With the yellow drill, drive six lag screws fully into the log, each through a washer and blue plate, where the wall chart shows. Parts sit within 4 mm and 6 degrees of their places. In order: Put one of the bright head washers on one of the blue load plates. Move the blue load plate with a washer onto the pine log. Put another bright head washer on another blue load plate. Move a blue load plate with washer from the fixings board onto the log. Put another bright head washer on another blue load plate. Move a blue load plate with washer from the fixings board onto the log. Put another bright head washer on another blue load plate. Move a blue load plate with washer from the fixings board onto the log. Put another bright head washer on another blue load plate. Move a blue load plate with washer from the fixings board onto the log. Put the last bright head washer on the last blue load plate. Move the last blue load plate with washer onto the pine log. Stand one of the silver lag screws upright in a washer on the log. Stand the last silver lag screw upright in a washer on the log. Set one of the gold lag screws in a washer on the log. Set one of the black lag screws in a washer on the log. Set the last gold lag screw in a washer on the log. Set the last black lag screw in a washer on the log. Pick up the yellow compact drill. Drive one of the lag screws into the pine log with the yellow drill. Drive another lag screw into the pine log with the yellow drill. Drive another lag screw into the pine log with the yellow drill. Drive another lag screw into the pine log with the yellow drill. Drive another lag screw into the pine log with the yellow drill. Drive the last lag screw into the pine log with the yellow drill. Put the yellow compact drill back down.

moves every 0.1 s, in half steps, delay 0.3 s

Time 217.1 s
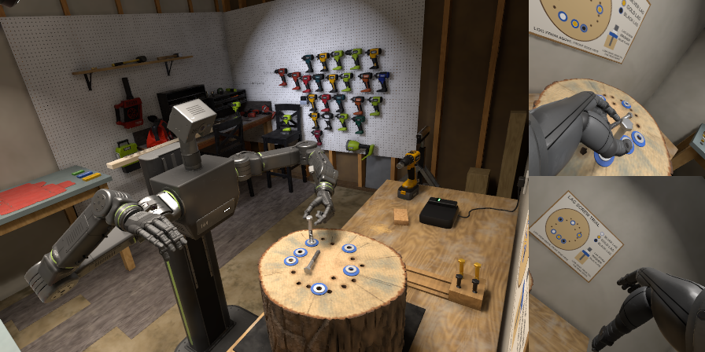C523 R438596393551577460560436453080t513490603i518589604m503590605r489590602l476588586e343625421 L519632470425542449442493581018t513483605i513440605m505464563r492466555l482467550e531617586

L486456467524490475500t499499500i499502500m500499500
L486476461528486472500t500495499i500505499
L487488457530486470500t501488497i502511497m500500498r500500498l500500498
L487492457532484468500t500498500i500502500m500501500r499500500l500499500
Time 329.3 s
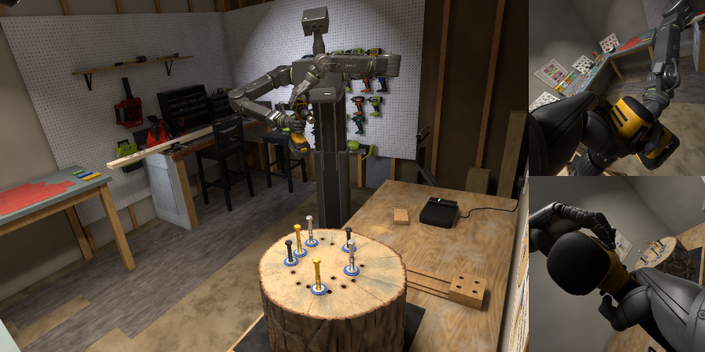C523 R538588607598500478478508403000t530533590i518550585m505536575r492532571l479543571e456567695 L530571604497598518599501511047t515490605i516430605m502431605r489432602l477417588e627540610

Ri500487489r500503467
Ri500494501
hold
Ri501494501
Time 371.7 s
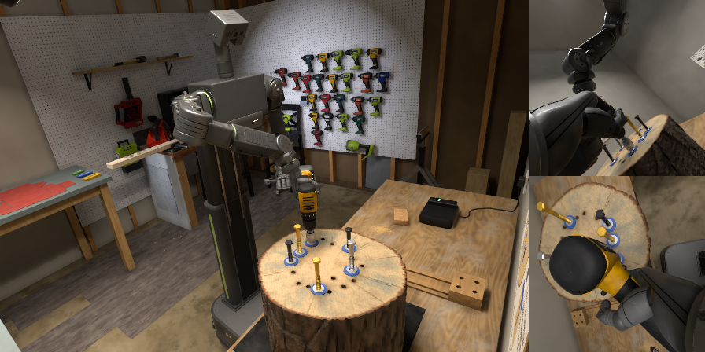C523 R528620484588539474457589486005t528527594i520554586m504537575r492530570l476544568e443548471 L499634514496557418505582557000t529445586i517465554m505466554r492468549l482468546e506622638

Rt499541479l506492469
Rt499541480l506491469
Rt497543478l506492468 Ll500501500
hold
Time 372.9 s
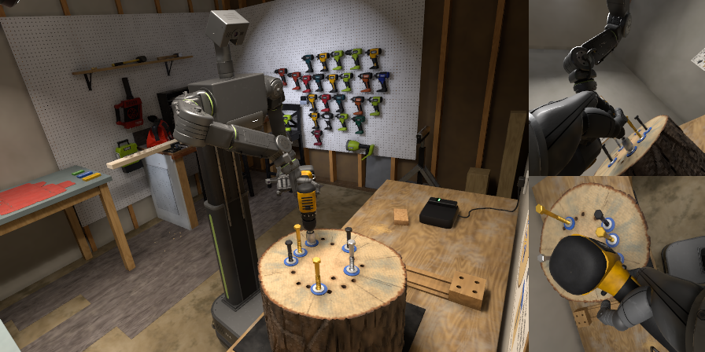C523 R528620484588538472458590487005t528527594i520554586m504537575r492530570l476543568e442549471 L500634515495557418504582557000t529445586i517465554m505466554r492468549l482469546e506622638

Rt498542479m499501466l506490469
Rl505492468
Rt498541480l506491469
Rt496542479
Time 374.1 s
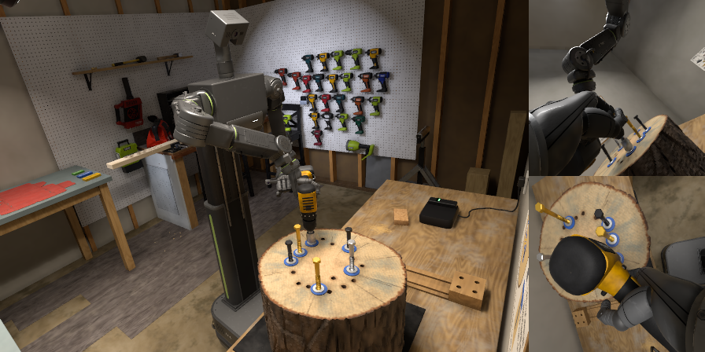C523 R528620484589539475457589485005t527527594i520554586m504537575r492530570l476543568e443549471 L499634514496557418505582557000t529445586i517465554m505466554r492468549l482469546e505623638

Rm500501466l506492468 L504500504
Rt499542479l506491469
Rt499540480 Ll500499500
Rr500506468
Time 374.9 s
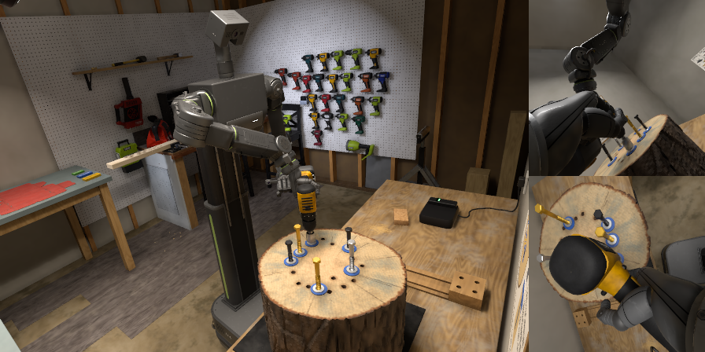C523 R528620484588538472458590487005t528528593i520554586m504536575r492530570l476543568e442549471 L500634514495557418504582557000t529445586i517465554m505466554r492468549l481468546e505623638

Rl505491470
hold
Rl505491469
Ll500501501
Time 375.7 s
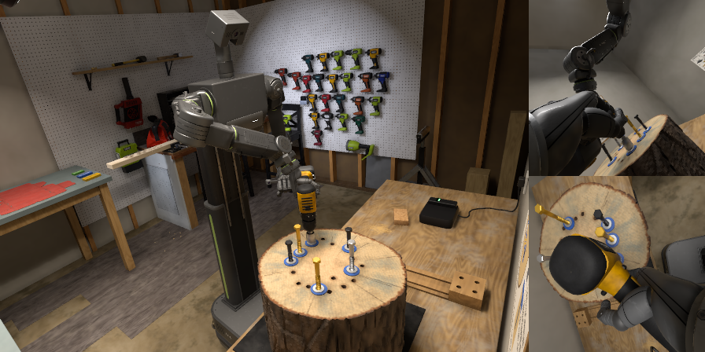C523 R528620484588537472458590487005t528527594i520554586m504536575r492530570l476543568e442549471 L500634514495557418504582557000t529445586i517465554m505466554r492468549l481469546e505623638

Rt498542479r499505468l506491470
Rt498542480m499501466l505491469
hold
R494490506 L498496504
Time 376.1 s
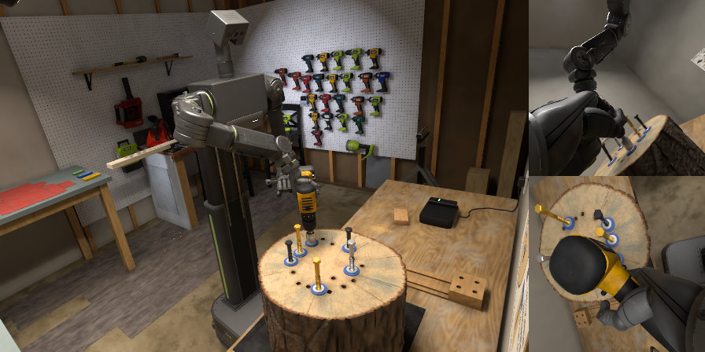C523 R528620484588537472458590487006t528527594i520554586m504536575r492530570l476543568e442549471 L500634514495557418504582557000t529445586i517465554m505466554r492468549l482469546e505623638

R494484506t497542479l506490470 L498490504
R494476506l505491469e496478500 L498484504l500499499
R494468504e494474500 L496478504l499499499
R496468504t498541480l506491470e496478500 L496478504e547494493
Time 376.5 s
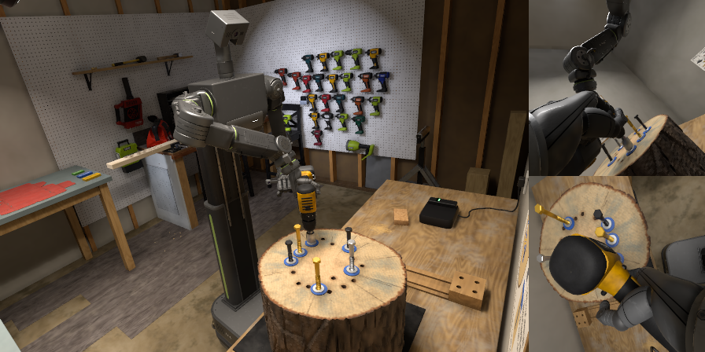C523 R528620484588538472458590487006t528526595i520554586m504537575r492530570l476543568e442549471 L500634514495557418504582557000t529445586i517465554m505466554r492468549l482469546e506622638

R496474504l505491469e498484500 L496482504e538496494
Re500488500 Le524498495
Ri496483459l506491470
Rl506490470 L498498504l500501501
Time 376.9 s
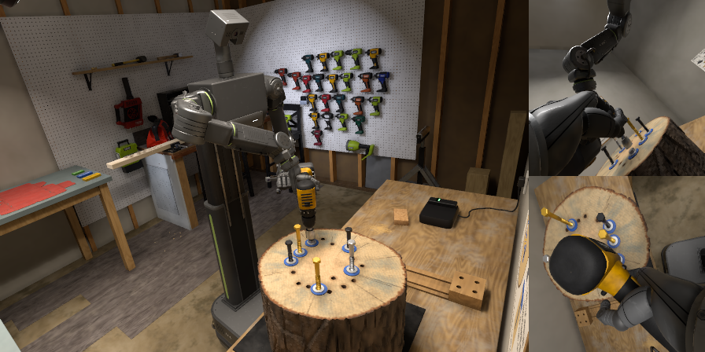C523 R528616483588538472457589486006t528527594i520554585m504537575r492530570l476543568e442547471 L500631514495557418504582557000t529445586i517465554m505466554r492468549l481468545e512622638

Rt497542478l505491469
Rt497543478m500501466l506491470 Ll501501501
hold
Rt498541480i496481465l505491469 Ll501500500
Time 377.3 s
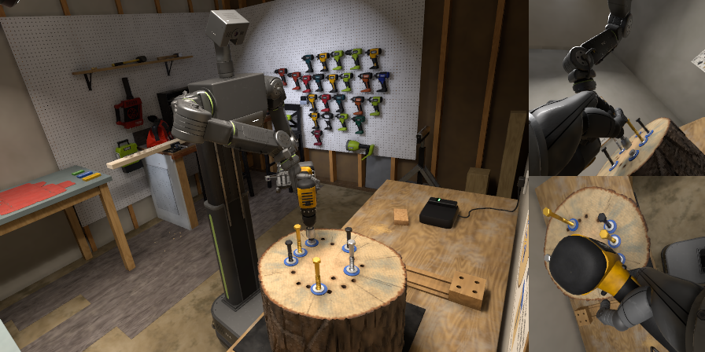C523 R528616483588538473458589486005t528527594i520554585m504537575r492530570l476543568e442546471 L499630514494557418504582557000t529445586i517465554m505466554r492468549l481469546e513621638

Ri498484489m500498470
Ri498494502
hold
Ri498494502
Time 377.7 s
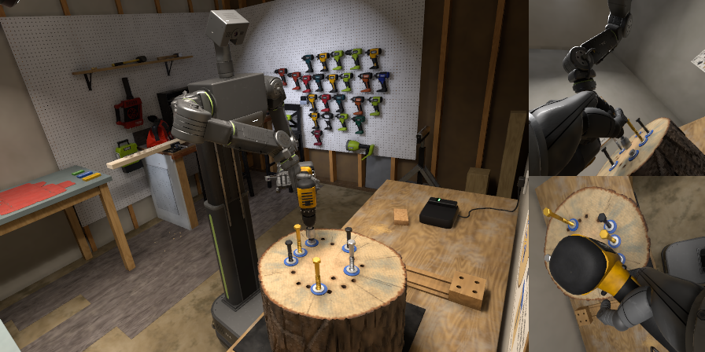C523 R528616483588538473458590486005t528527594i520554585m504536575r492530570l476543568e442546471 L499630514494557418504582557000t529445586i517465554m505466554r492468549l482469546e513621637

Ri499494502 Ll500499500
Ri500494502m500495478
hold
hold
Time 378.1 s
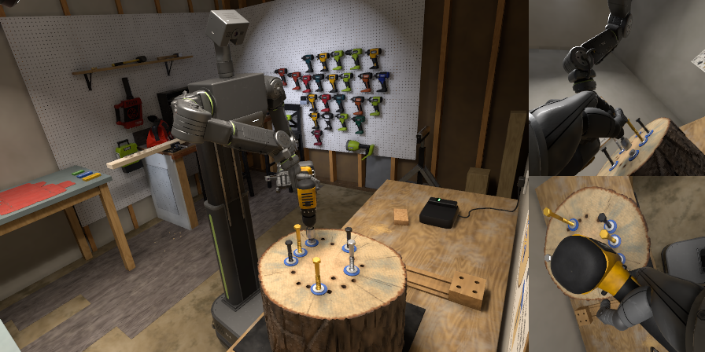C523 R528616483589538473458590486008t529528594i518560591m505537575r492530570l476543568e442546471 L499630514494557418504582557000t529445586i517465554m505466554r492468549l482469546e513621638

hold
hold
Ri500498501
Ri500494502
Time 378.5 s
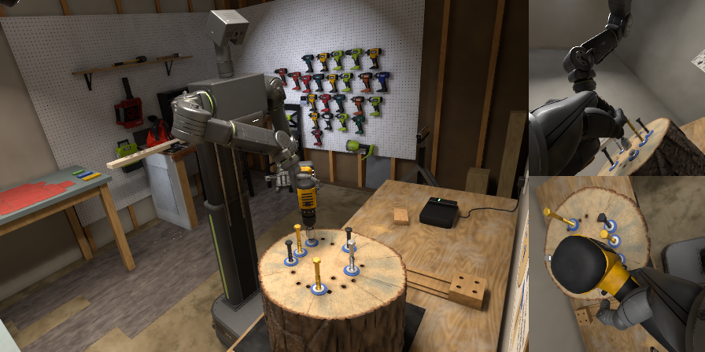C523 R528616483589538473458590486010t529527594i518562593m505537576r492530570l476543568e442546471 L499630514494557418504582557000t529445586i517465554m505466554r492468549l482468546e513621638

Ri500494502 Ll500501499
Ri501494502
Ri501494502
Ri501494502m500494483
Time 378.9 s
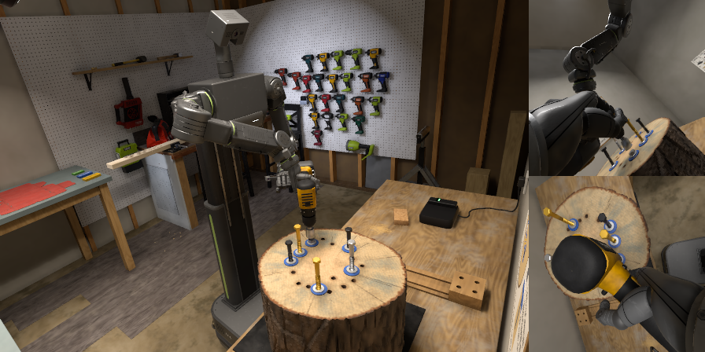C523 R528616483589538473458590486014t529526594i519567596m505537576r492530570l476543568e441546471 L499630514494557418504582557000t529445586i517465554m505466554r492468549l482469545e513621638

Ri501494502
Ll500500501
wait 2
Ri500509501m500494486
Ri498503502 Ll500499500
Ri498499502
Ri498495503
hold
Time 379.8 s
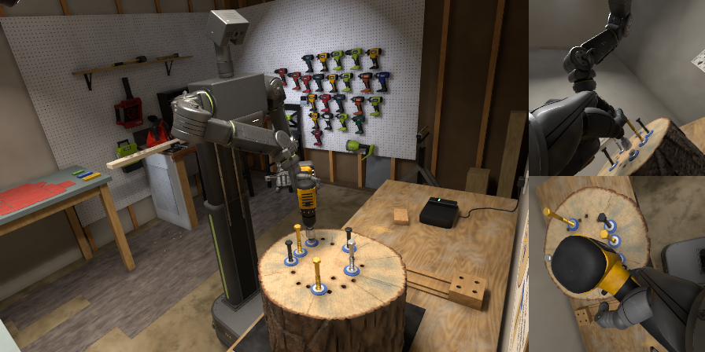C523 R528616483589538473458590486019t529523594i519572598m505537576r492530570l476543568e441546471 L499630514494557418504582557000t529445586i517465554m505466554r492468549l482469546e512621638

Ri500494503m500494488
Ri501494503
hold
Ll500501500
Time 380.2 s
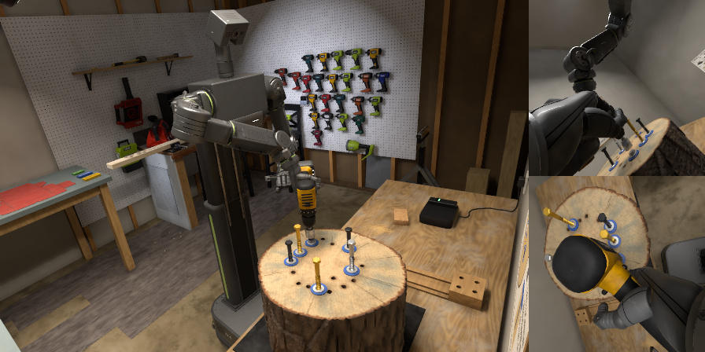C523 R528616483589538473458590486026t529520594i517580600m505538576r492530570l476543568e441546471 L499630514494557418504582557000t529445586i517465554m505466554r492468549l481468546e513621638

hold
Ll501501500
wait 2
R502476502 L502484502
R508458498e506474502 L508468500l500499500e563488486
R520438493e510460505 L518446495e596478474
R533426488e517454509 L529434490
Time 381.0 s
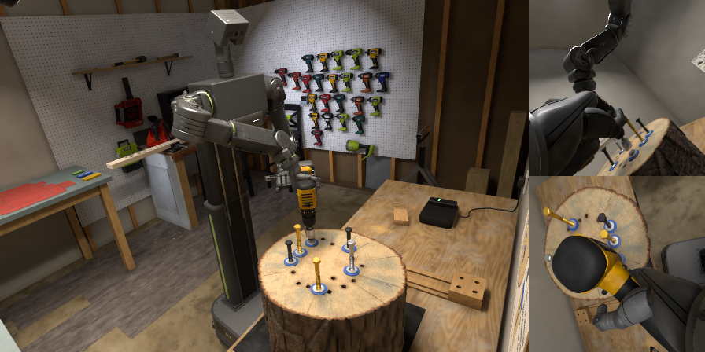C523 R528616483589538473458590486028t529520594i518583601m505538577r492530570l476543568e441546471 L499630514494557418504582557000t529445586i517465554m505466554r492468549l482469546e513621637

R551424479e527456512 L547430481
R566428472e537464514 L564436472
R578446467e555476519 L578452465
R580462463e563490522 L585470461
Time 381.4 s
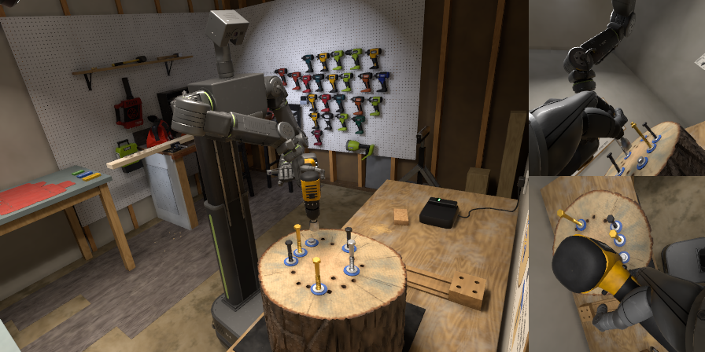C523 R532607481589538473457589486028t529520594i518583601m505538577r492530570l476543568e442542471 L503622513494557418504582557000t529445586i517465554m505466554r492468549l482468546e525619635

R576478467e561500522 L580486465
R564486470e557506522 L570494470
R545496481e541510517 L551500479
R527500488e529514512 L533506488
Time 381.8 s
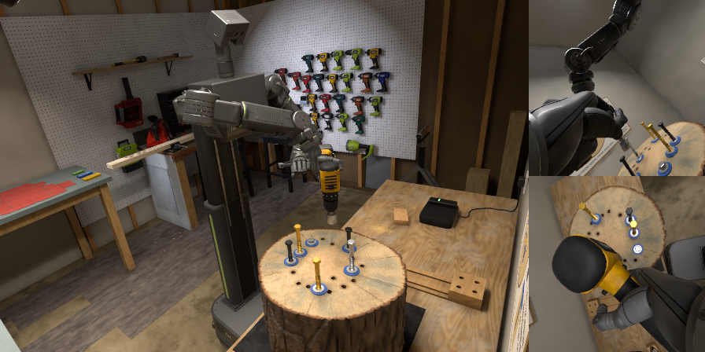C523 R548600474588539474457589486028t529520594i518583601m505538577r492530570l476543568e452538475 L518615506494557418504582557000t529445586i517465554m505466554r492468549l482468546e542611627

R510500497e518510507 L516506495
Re510504505
R494494504
hold
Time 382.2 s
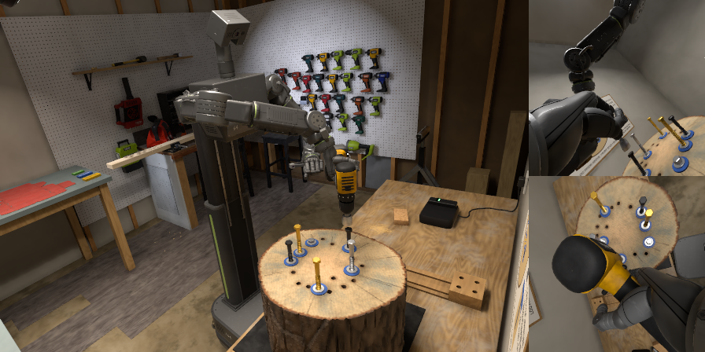C523 R555601471589538474457589486028t529520594i518583601m505538577r492530570l476543568e458539477 L526616503494557418504582557000t529445586i517465554m505466554r492468549l482468546e544610625

hold
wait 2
R492492504
hold
hold
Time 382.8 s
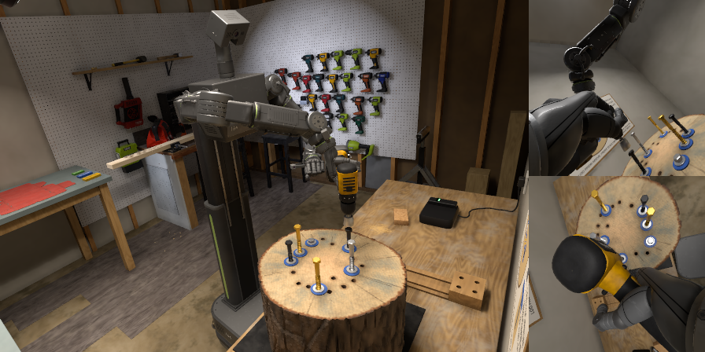C523 R555601471589538474457589486028t529520594i518583601m505538577r492530570l476543568e458540477 L526616502494557418504582557000t529445586i517465554m505466554r492468549l482468546e544610625

R492494506504502504500 L498500504
R490498505 L500504502
R492502506 L502508502
R492504504 L502510502
R494506504 L502512504
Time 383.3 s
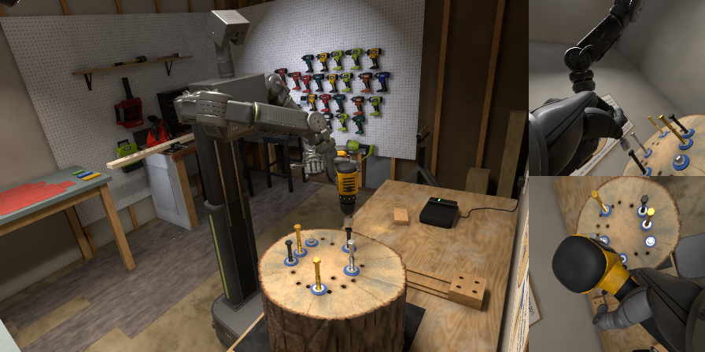C523 R555601471589538473458589486028t529520594i518583601m505538577r492530570l476543568e458540477 L526616502494557418504582557000t529445586i517465554m505466554r492468549l482468546e544610625

R492506506 L502512504
R492504506 L502510504
R492500506 L502506502
Ll500501500
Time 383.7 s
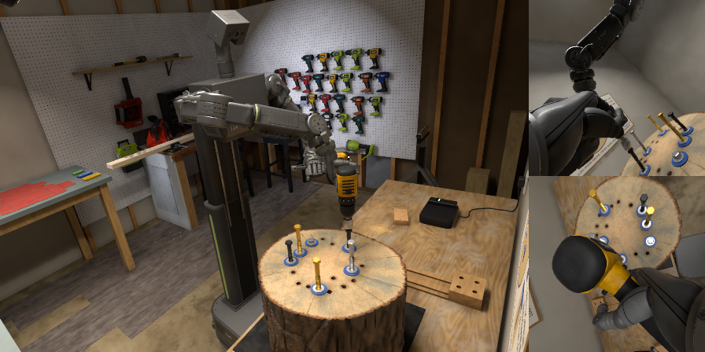C523 R555604471588538473457589487028t529520594i518583601m505538577r492530570l476543568e458541477 L527618502494557418504582557000t529445586i517465554m505466554r492468549l482468546e541612625

hold
hold
Rt497547483i500469494m500496478r500503475l506489474
Rt498542486i498447460m500496476r500502479l506488475
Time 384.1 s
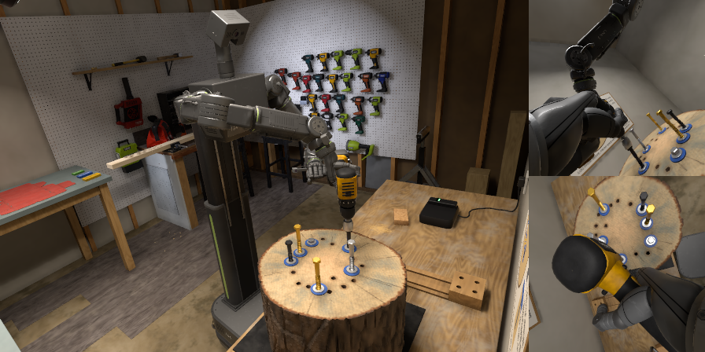C523 R555605471588538472458590486028t529520594i518583601m505538577r492530570l476543568e458542477 L527620502494557418504582557000t529445586i517465554m505466554r492468549l482468546e540613625

R489492509t498545483i499459442m500497474r500503477l506489473
Rt497548482i498474449m500497472r499503475l506489471 Ll499499500
R489494509502498504500t495553477m499499471r499504474l506490469
R489496509m499500470r499504473l506491469
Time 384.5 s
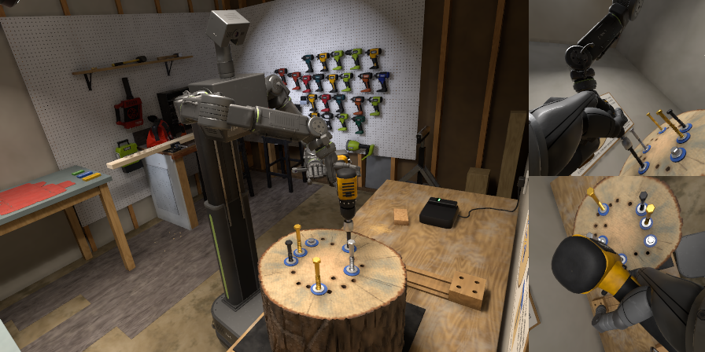C523 R555605471588538472457590487017t530517595i519557588m505538576r492531571l476543568e458542477 L527620502494557418504582557000t529445586i517465554m505466554r492468549l482469546e540613625

Rt497549479m499500469r499504472l506492469
R490496507t497548477m499499468r500504471
R490500507t496546478i497482458m499499467 L498502504
R490504507t496543480r500504470 L498506504l501500501
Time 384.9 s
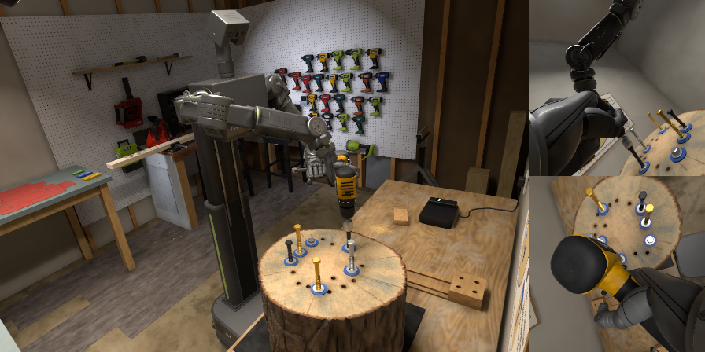C523 R555605471588537471458590487010t528524595i519556586m504537575r492531570l476543568e458542477 L527620502495557418504582557000t529445586i517465554m505466554r492468549l481468545e540613626

R490508505i496482458r499504469 L498506504
R488508505t498543478
R488512503t498542480 L500500504
R488518499t498542479 L500500502
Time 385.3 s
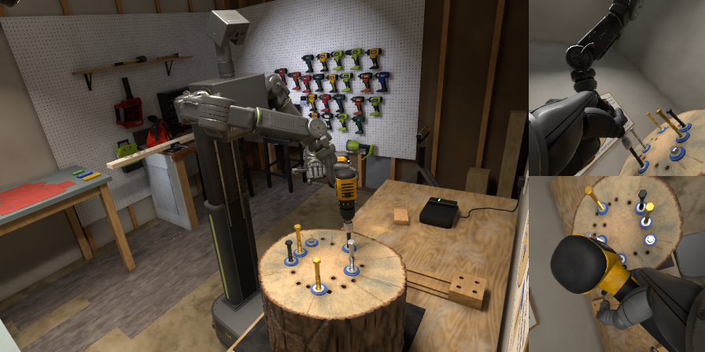C523 R555607471588537471458590487007t528527594i519555585m504537575r492530570l476543568e459543477 L527621502494557418504582557000t529445586i517465554m505466554r492468549l482468546e539614626

R488522495t498541480 L500502500l500501500
R488526493r500504469
R489528491t496543478 L500504494
R489528489t496543479i495483459
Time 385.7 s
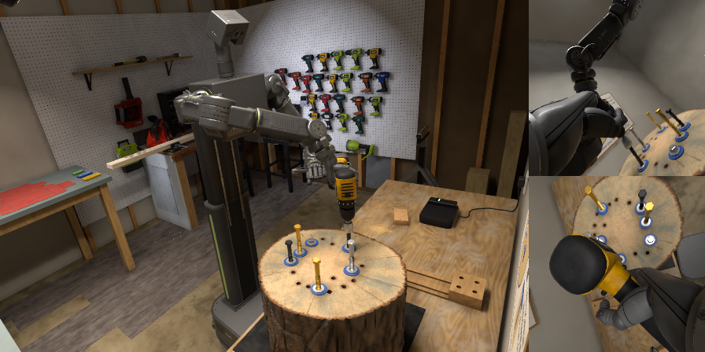C523 R555607472588537471457589485006t529527594i520555585m504537575r492530570l476543568e459543477 L527621503494557418504582557000t529445586i517465554m505466554r492468549l482468546e538614626

R489530487t496544478 L500506492
R487528487t498542480 L500506492l499500500
R487528489t498542479e492510496 L500508494
R487526489e490506495 L500508494l499499500
